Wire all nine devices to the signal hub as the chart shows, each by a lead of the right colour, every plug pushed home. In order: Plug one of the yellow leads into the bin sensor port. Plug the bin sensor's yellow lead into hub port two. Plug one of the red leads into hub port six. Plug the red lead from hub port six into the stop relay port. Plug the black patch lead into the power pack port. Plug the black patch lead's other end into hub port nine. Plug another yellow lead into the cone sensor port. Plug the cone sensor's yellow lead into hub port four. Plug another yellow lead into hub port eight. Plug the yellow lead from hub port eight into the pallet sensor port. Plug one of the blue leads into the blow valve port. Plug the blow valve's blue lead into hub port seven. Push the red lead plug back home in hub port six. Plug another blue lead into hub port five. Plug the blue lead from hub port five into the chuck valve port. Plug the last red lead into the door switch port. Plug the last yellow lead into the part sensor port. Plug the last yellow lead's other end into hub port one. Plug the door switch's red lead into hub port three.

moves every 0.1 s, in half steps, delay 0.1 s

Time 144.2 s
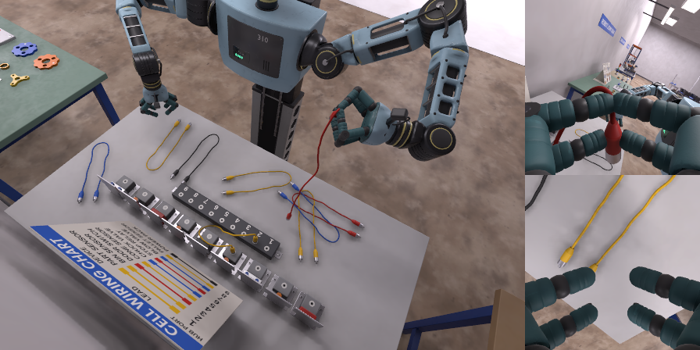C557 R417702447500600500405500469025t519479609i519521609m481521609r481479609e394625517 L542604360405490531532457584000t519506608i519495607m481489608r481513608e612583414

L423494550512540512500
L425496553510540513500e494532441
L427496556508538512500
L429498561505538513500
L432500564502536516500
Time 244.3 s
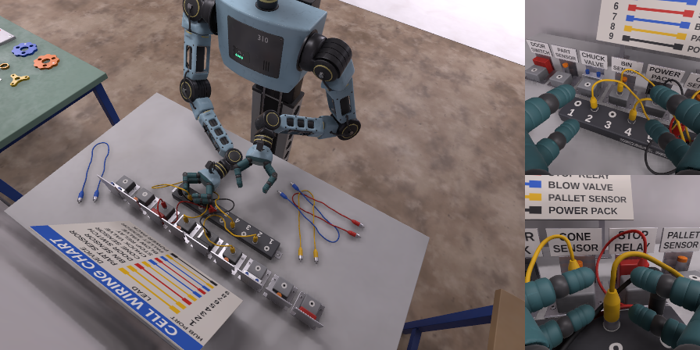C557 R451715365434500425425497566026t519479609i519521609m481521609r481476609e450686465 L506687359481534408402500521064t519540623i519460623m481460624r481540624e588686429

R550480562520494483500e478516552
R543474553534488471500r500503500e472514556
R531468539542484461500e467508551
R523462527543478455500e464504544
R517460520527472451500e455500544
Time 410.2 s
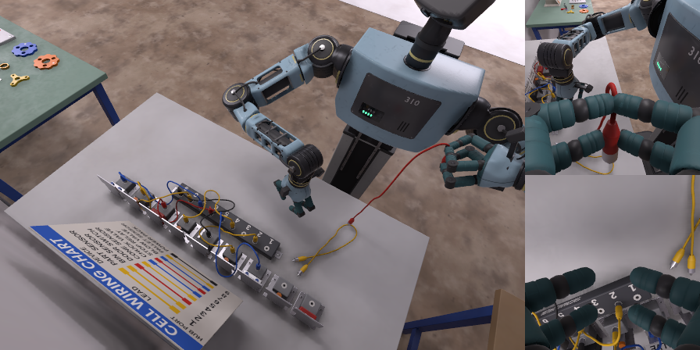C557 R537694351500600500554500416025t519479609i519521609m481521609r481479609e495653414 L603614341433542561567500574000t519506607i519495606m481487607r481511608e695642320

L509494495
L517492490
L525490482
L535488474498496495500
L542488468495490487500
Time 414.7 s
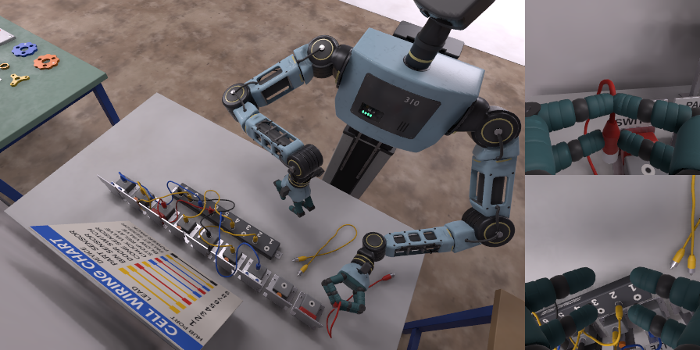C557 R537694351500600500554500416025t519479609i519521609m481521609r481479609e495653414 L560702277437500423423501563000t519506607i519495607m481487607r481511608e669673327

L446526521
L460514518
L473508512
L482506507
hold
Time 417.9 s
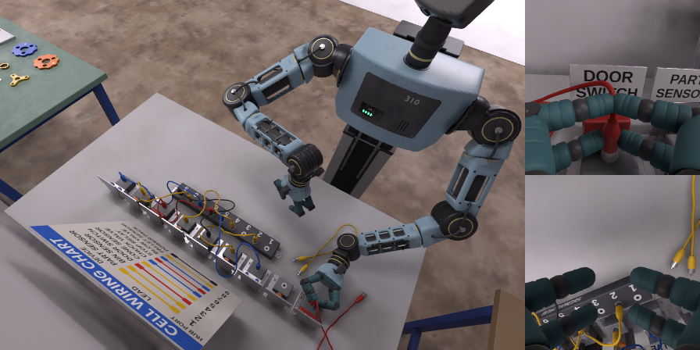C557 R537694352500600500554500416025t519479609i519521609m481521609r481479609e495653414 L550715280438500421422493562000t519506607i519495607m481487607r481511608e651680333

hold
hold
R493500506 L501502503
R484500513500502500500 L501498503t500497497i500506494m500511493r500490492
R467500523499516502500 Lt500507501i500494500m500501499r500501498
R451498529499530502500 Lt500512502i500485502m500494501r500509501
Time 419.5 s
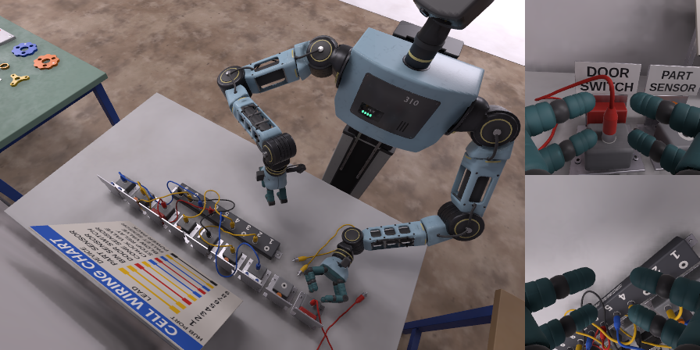C557 R521694360500600500523500403025t519479609i519521609m481521609r481479609e490649430 L555714286437502422422493562025t519521609i519479609m481479609r481521609e659680334

R502498501 L536450548528530475500
L523444538524542473500
L515440532511556479500
L510442528498564484500t500505501i500495501m500495501r500505501
L511446524482568490500t500517511i500482512m500482512r500517512
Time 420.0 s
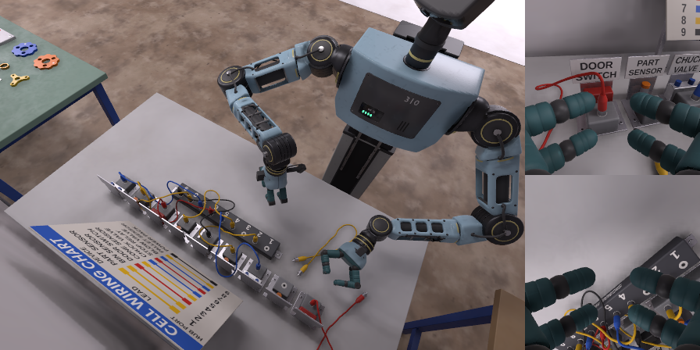C557 R521694360500600500523500403025t519479609i519521609m481521609r481479609e490649429 L562706296425524438435494576025t519521609i519479609m481479609r481521609e676670327

L511450520473568493500t500516513i500485512m500485512r500514512
L512454518466566494500i500489510m500489510r500510510
L512458518463566495500t500506505i500492506m500492506r500508506
L510464517460562492500
L511472515457560488500i500497502m500497502
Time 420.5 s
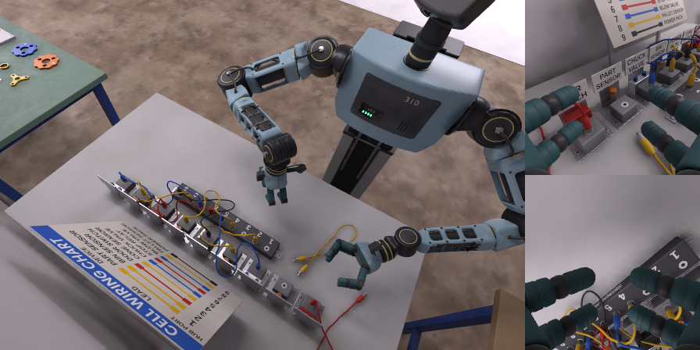C557 R521694360500600500523500403025t519479609i519521609m481521609r481479609e490649429 L563695301406521473475512596058t519538622i519463621m481463621r481536621e687659323

L510478513453558487500
L507482514450556485500
L505486515447554486500
L500490515447552486500
L496496514446552484500
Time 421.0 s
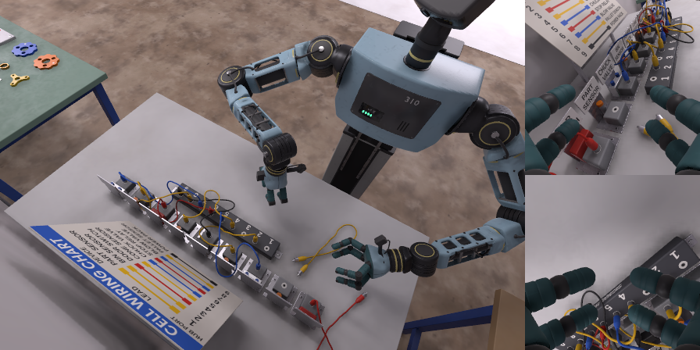C557 R521694360500600500523500403025t519479609i519521609m481521609r481479609e490649429 L564691304404526504515543589063t519540623i519460623m481460623r481540623e688663328

L495500513445550481500
L495506513443550480500
L492510514444548479500
L490516513443546476500
L490522513443546476500t500495495i500508492m500508492r500491492e455480463
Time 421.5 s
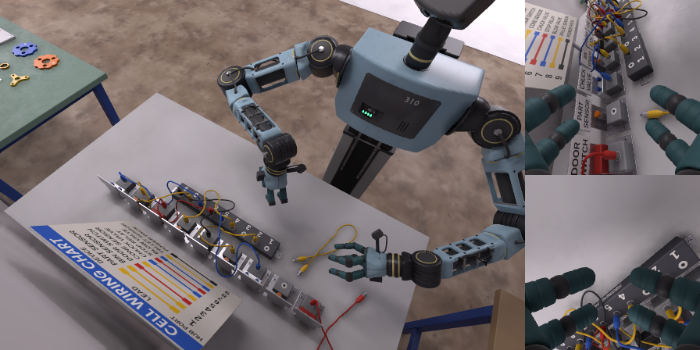C557 R521694360500600500523500403025t519479609i519521609m481521609r481479609e490649429 L563692307413543523548568556063t519540623i519460623m481460623r481540623e682662323

L489526511442546473500t500486487i500513487m500513487r500486487
L489530511443544471500i500512488m500512488
L487534510443544470500t500490491i500509491m500509491r500491491
L485538511444544468500t500493496i500508495m500508495r500492495
L485540511448544465500t500497499r500495498
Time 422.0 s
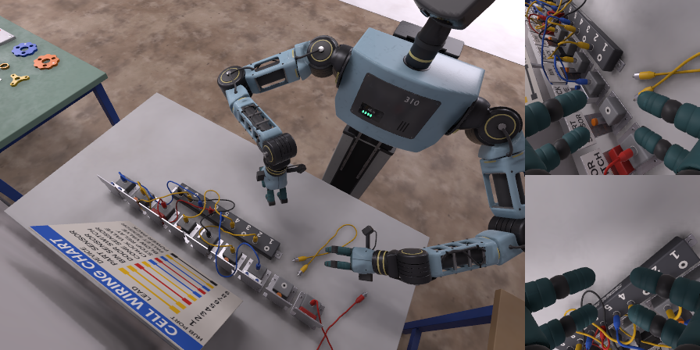C557 R521694360500600500523500403025t519479609i519521609m481521609r481479609e490649429 L561698310431567526571570508036t519526611i519473611m481473611r481527611e673659317

L484540508448544463500t500498499i500503499m500503499r500498499
L484540508450544459500t500496498i500504498m500504498r500495498
L484542508453544456500t500492496i500509495m500509495r500489494
L481544509457544453500t500498499i500503499m500503499r500497499
L478548510462544451500t500502502i500498502m500498502r500502502
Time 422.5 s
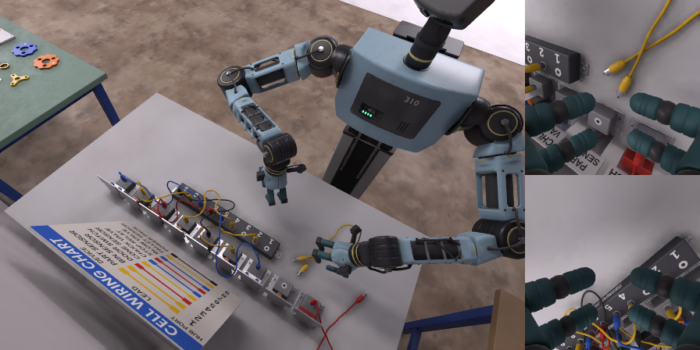C557 R521694360500600500523500403025t519479609i519521609m481521609r481479609e490649429 L558707311458589516581545463022t519519607i519481607m481481607r481519608e657656312

L476552511467544449500i500496503m500496503r500505503
L476554511473542450500
L480550511480534459500
L486544507486522470500
L493530506494512484500
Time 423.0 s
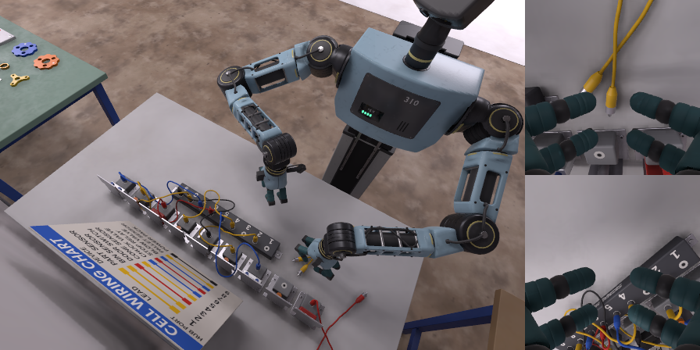C557 R521694360500600500523500403025t519479609i519521609m481521609r481479609e490649429 L554718313493600503574507433025t519521609i519480609m481480609r481520609e634654314

L498514504497506492500
hold
hold
hold
hold
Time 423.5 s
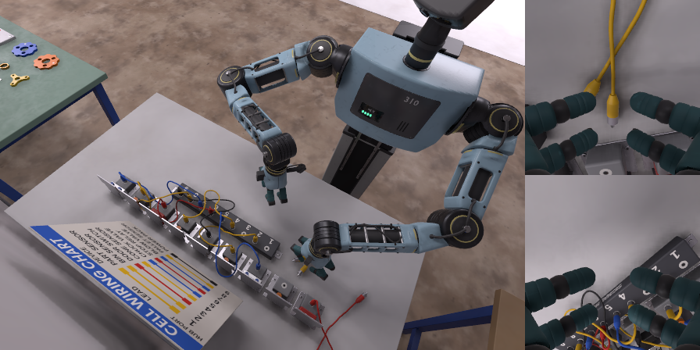C557 R521694360500600500523500403025t519479609i519521609m481521609r481479609e490649430 L553722313500600500570500429025t519521609i519480609m481480609r481520609e628654317

hold
hold
R504500500
hold
hold
R504498502
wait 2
L504518500
L505536498
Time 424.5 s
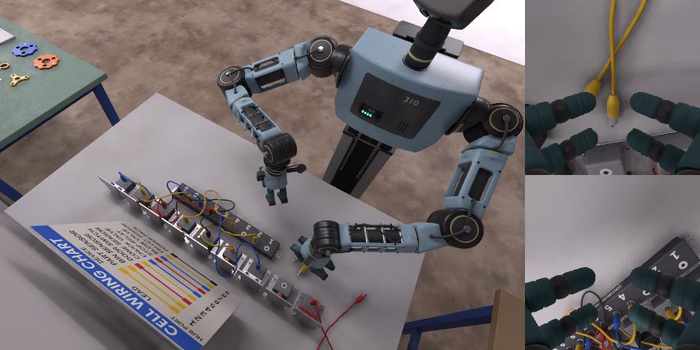C557 R521694360500600500523500403025t519479609i519521609m481521609r481479609e490649429 L553722313500600500571500429025t519521609i519480609m481480609r481520609e629654317

L507550499
L507554499
L504546500
L505532498
L515520489
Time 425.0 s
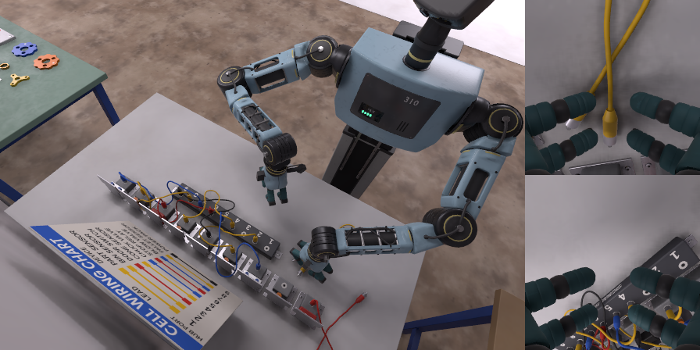C557 R521694360500600500523500403025t519479609i519521609m481521609r481479609e490649429 L553731313500600500571500429025t519521609i519480609m481480609r481520609e628657319

L527510477
L538506466e529494484
L540502462
L531502472
L517504485
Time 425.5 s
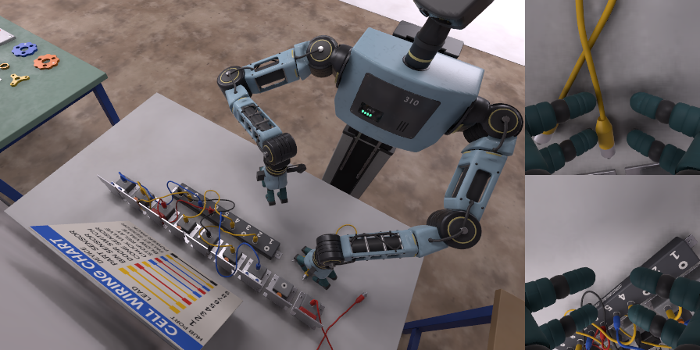C557 R521694360500600500523500403025t519479609i519521609m481521609r481479609e490649429 L558734308500600500570500429025t519521609i519480609m481480609r481520609e631658318

L505506498
L498506504t500495500i500505500r500495500
L498506504
L500504504t500495499r500495500
L501504503t500495500i500505500r500495500
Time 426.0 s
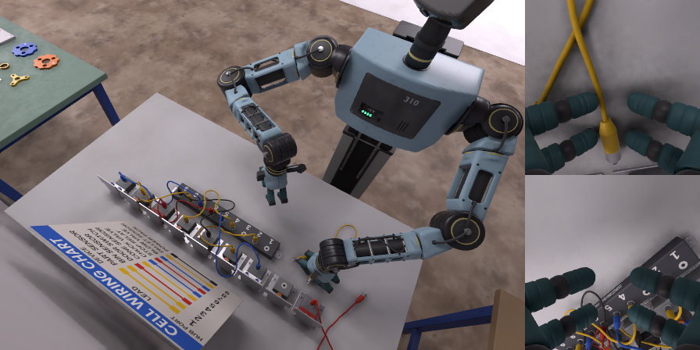C557 R521694360500600500523500403025t519479609i519521609m481521609r481479609e490649429 L560735307500600500571500429019t519517609i519483609m481480609r481518609e632658317

Lt500495500i500505500r500495500
L502506501
Lt500495501i500504501r500496501
Lt500496501i500504501r500496501
L502508501t500496501i500504501r500496501
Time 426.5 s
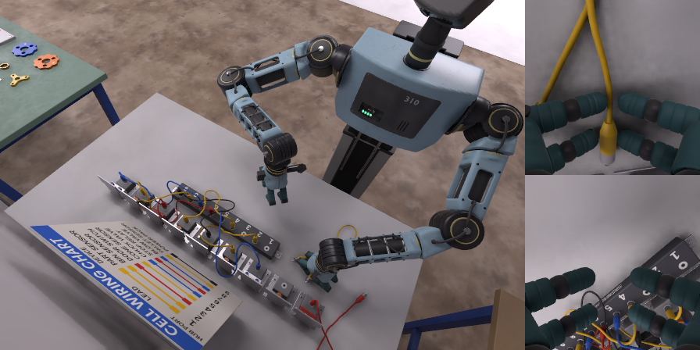C557 R521694360500600500523500403025t519479609i519521609m481521609r481479609e490649429 L559735307500600500570500429006t519511609i519489608m481480608r481511608e632658317

Lt500495501i500504501r500501501
Lt500495500i500505500
Lt500497500i500500501
Lt500497497i500506496m500507497r500493496
Lt500493493i500512490m500513492r500487490
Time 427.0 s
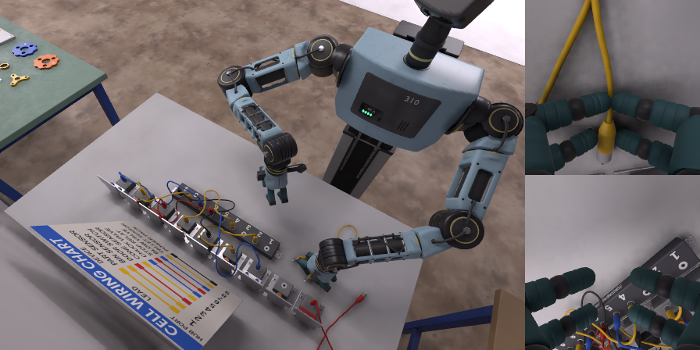C557 R521694360500600500523500403025t519479609i519521609m481521609r481479609e490649429 L559735307500600500570500429000t519506609i519491609m481480609r481510609e632658318

Lt500490491i500516486m500517488r500483486
hold
L504506502i500514489r500486489
Lm500515491
Li500514489
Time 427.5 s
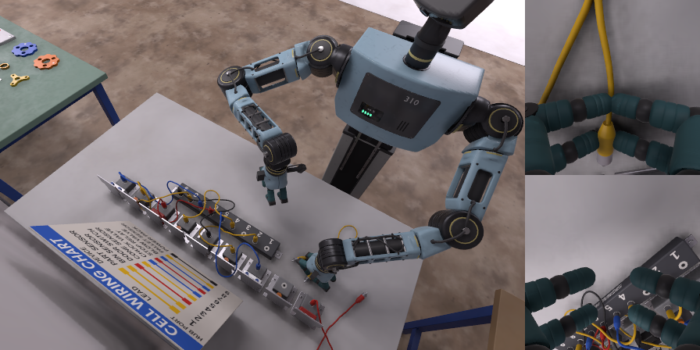C557 R521694360500600500523500403025t519479609i519521609m481521609r481479609e490649429 L559736307500600500570500429000t519505607i519493607m481483607r481507607e632658318

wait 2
L504498502
L506488500
L513464499500492500500
L527438498499482502500m500515490
R509498495 L548430499501466503500r500485488
R514500487 L571438497501450503500
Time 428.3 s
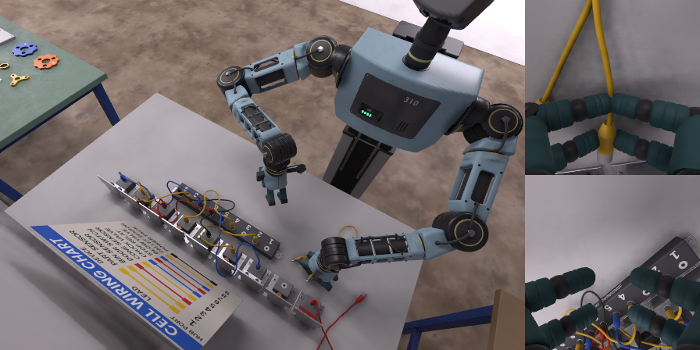C557 R521694360500600500523500403025t519479609i519521609m481521609r481479609e490649429 L561731306500600500573500432000t519505607i519494607m481483607r481507608e635657316

R526506463503498499500 L584454496502438501500
R536514439504496495500 L589468494502430501500
R551526415502494494500 L588478496503428499500e585492490
R564536399500494494500 L586484497503426497500
R576546391498498495500 L582486502503426497500
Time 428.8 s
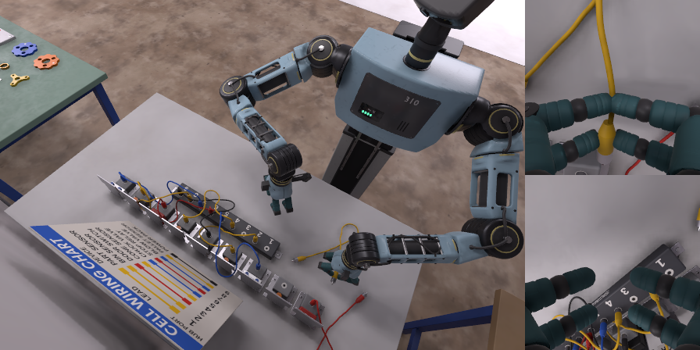C557 R526696352502600502525501403025t519479609i519521609m481521609r481479609e493652419 L575722306498600499594502466000t519505607i519494607m481483607r481507608e652655312

R585550391e566522391 L580488506503426497500
R591560397496502500500 L582486506502426496500
R592566404496504505500 L587486509502428496500
R587578417495504507500 L596484510501434498500
R577584431497504507500 L601484512501444498500
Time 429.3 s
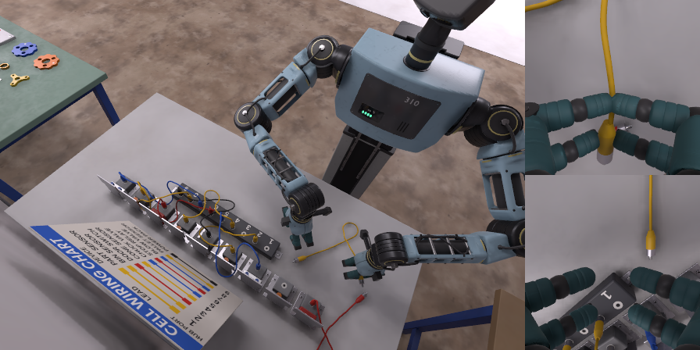C557 R542707330504600502525501403025t519480609i519521609m481521609r481479609e507657398 L592719306499600500599501516000t519505607i519494607m481483607r481507608e668653312

R559578449495504507500 L589486509501460498500
R537562468 L567490506
R520540484 L539496506
hold
R500508500 L506498502
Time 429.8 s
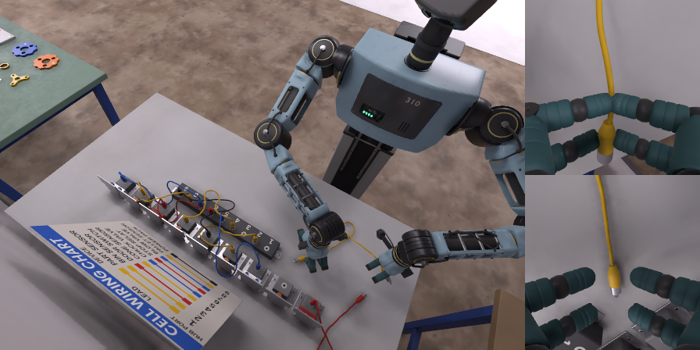C557 R553721319500600501523501403025t519480609i519521609m481521609r481479609e520661388 L608717307499600500591500542000t519505607i519494607m481483607r481507608e683649316

hold
hold
R501498503500500500500
hold
hold
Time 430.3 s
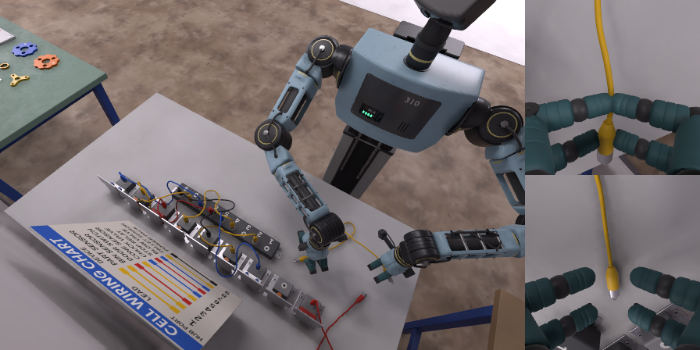C557 R553722319500600500523500403025t519480609i519521609m481521609r481479609e520661388 L609717307500600501591500542000t519505607i519494607m481483607r481507608e684649316

hold
R498500504
R497500503 L498498504i500514488
R496500505
hold
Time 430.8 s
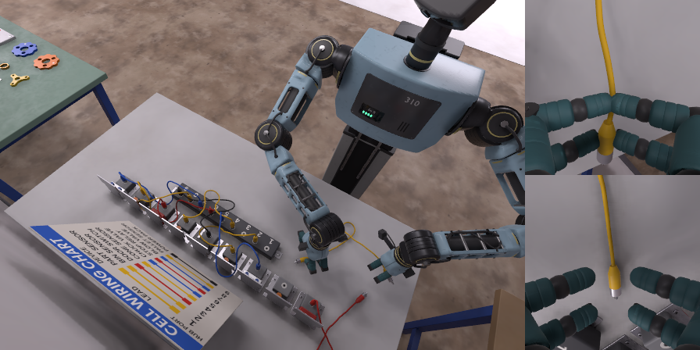C557 R553722319500600500523500403025t519480609i519521609m481521609r481479609e520661388 L609717307500600501591500542000t519505607i519494608m481483607r481507608e684649316

R498498504
hold
hold
L499498502
R501504503
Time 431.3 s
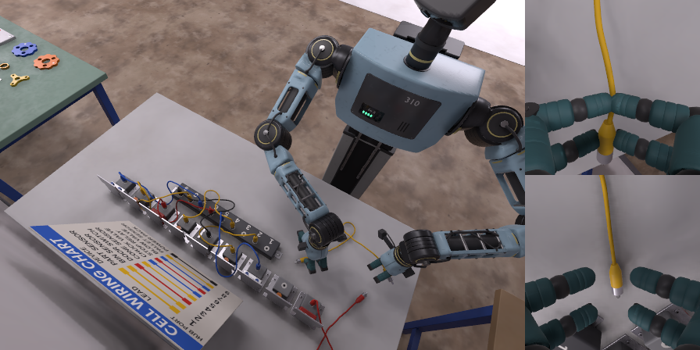C557 R553722319500600500523500403025t519480609i519521609m481521609r481479609e520661388 L609717307500600501591500542000t519505607i519494608m481483607r481507608e684649316

R502518501500494500500
R504532502500490500500
R506546502498484499500
R506552502498484499500
R504550502498488499500
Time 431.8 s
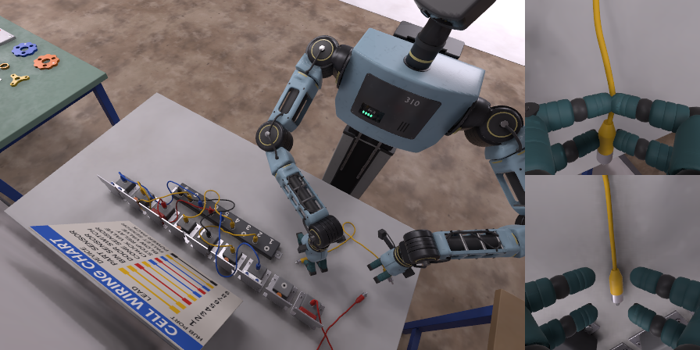C557 R554727319500600501527501404025t519480609i519521609m481521609r481479609e522662388 L609717307500600501591500542000t519505607i519494608m481483607r481507608e684649316

R501538503
R501526503
R501516503t500505500i500495500m500495500r500505500
R501510503
Rt500505500i500495500r500505500
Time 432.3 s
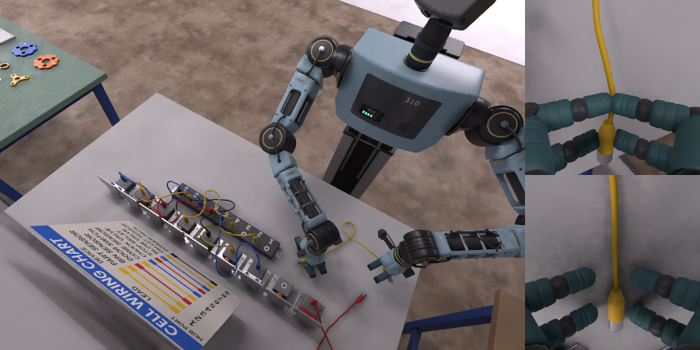C557 R554734319500600500532500405024t519480609i519520609m481521609r481480609e524665388 L609717307500600501591500542000t519504607i519494608m481483607r481507608e684649316

R499504502t500505500i500495500m500495500r500505500
Rt500505500i500495500m500495500r500505500
R499504502t500505500i500495500r500505500
Rt500505500i500495500m500501500r500499500
Rt500505500i500495500r500499500
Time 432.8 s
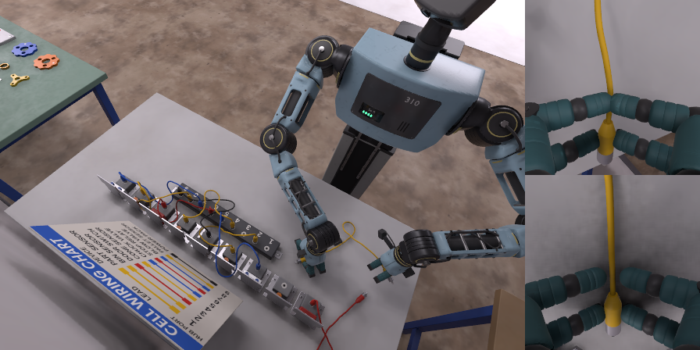C557 R554735319500600500532500405008t519489609i519513609m481514609r481487609e525665388 L609717307500600501591500542000t519504607i519493608m481483607r481507608e684649316

R498506504t500505500i500495500
Rt500505501i500495501
R498506504t500501499i500498499m500498499r500502499
Rt500505496i500492494m500491495r500509495
Rt500509492i500485488m500485490r500515490
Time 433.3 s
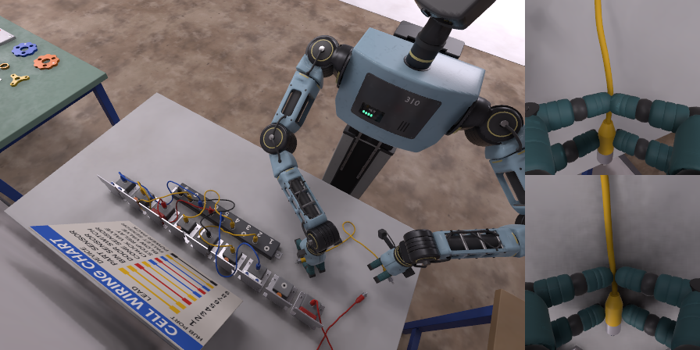C557 R554735319501600500532500405001t519493610i519510610m481516609r481486609e524665388 L609717307500600500591500542000t519504607i519493608m481483607r481507608e684649316

Rt500511492i500483487m500483488r500516488
Rt500510492
Ri500485488
hold
Rm500485489
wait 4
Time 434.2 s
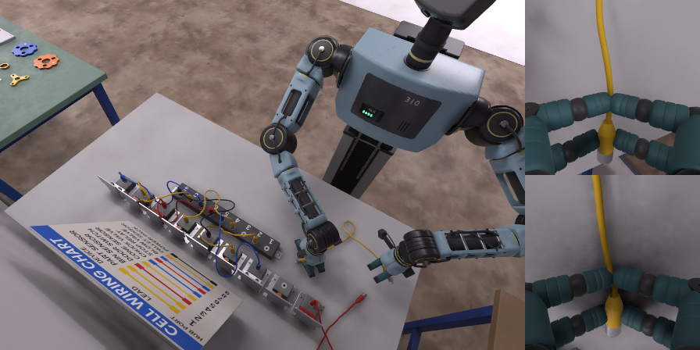C557 R554735319500600500532500405000t519493608i519508608m481513608r481489607e525665388 L609717307500600500591500542000t519504607i519493608m481483607r481507608e684649316

hold
Lr500485487
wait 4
R498494504 L496490500
R496482505 L491478501499498502500
R486454503496500494500 L478458500500492506500
R473426502491500485500 L465440500502484516500
R454404500480504470500e421480547 L454432502505472528500
